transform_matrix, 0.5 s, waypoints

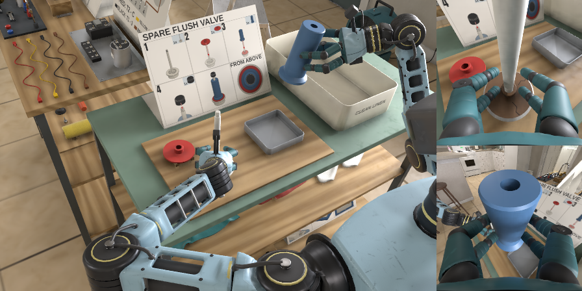R 549 -99 1158, 48 80 -37, 85 -52 0, 47, tips 19 -31 130, 19 33 131, -19 28 130, -19 -27 130. L 564 124 880, 75 -37 -55, -44 -90 0, 33, tips 18 25 130, 19 -24 131, -19 -24 131, -19 24 130. Base. Camera -114 444 1676, 63 -30 -71, -41 -91 3
right matrix: 0.191 0.855 0.483 0.549 0.312 -0.519 0.795 -0.099 0.931 -0.001 -0.366 1.158; gripper: 0.047; thumb: 0.019 -0.031 0.130; index: 0.019 0.033 0.131; middle: -0.019 0.028 0.130; ring: -0.019 -0.027 0.130
left matrix: 0.492 -0.438 0.752 0.564 -0.237 -0.899 -0.369 0.124 0.838 0.003 -0.546 0.880; gripper: 0.033; thumb: 0.018 0.025 0.130; index: 0.019 -0.024 0.131; middle: -0.019 -0.024 0.131; ring: -0.019 0.024 0.130
base: 0.000 0.000 0.000

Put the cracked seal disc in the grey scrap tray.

right matrix: 0.190 0.855 0.483 0.549 0.312 -0.519 0.796 -0.098 0.931 -0.001 -0.366 1.158; gripper: 0.032; thumb: 0.019 -0.004 0.121; index: 0.019 -0.010 0.112; middle: -0.019 -0.008 0.115; ring: -0.019 0.008 0.115
left matrix: 0.491 -0.437 0.754 0.566 -0.236 -0.900 -0.368 0.123 0.838 0.003 -0.545 0.879; gripper: 0.024; thumb: 0.018 0.020 0.131; index: 0.019 -0.021 0.131; middle: -0.019 -0.021 0.131; ring: -0.019 0.022 0.131
